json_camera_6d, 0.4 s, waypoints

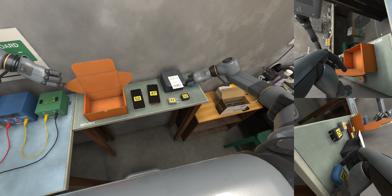R 283 -101 801, -19 12 97, -95 21 -22, 41, tips 17 7 124, 27 85 125, 6 44 75, -13 40 67. L -391 -81 565, 33 1 94, -84 -44 30, 21, tips 17 -20 123, 26 -72 125, 6 -44 75, -13 -40 67. Base. Head -12 55. Camera 620, 0 -57 -82
{"right": {"position": [0.283, -0.101, 0.801], "rotation": [0.226, 0.971, -0.077, -0.955, 0.205, -0.216], "gripper": 0.041, "thumb": [0.017, 0.007, 0.124], "index": [0.027, 0.085, 0.125], "middle": [0.006, 0.044, 0.075], "ring": [-0.013, 0.040, 0.067]}, "left": {"position": [-0.391, -0.081, 0.565], "rotation": [-0.419, 0.897, 0.137, -0.845, -0.441, 0.304], "gripper": 0.021, "thumb": [0.017, -0.020, 0.123], "index": [0.026, -0.072, 0.125], "middle": [0.006, -0.044, 0.075], "ring": [-0.013, -0.040, 0.067]}, "base": [0.000, 0.000, 0.000], "head": [-0.201, 0.964]}

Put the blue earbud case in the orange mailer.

{"right": {"position": [0.284, -0.100, 0.801], "rotation": [0.226, 0.971, -0.077, -0.955, 0.205, -0.215], "gripper": 0.023, "thumb": [0.017, 0.017, 0.124], "index": [0.026, 0.068, 0.125], "middle": [0.006, 0.044, 0.075], "ring": [-0.013, 0.040, 0.066]}, "left": {"position": [-0.391, -0.081, 0.565], "rotation": [-0.419, 0.897, 0.137, -0.844, -0.441, 0.304], "gripper": 0.021, "thumb": [0.017, -0.021, 0.123], "index": [0.026, -0.072, 0.125], "middle": [0.006, -0.044, 0.074], "ring": [-0.013, -0.040, 0.066]}, "base": [0.000, 0.000, 0.000], "head": [-0.199, 0.963]}
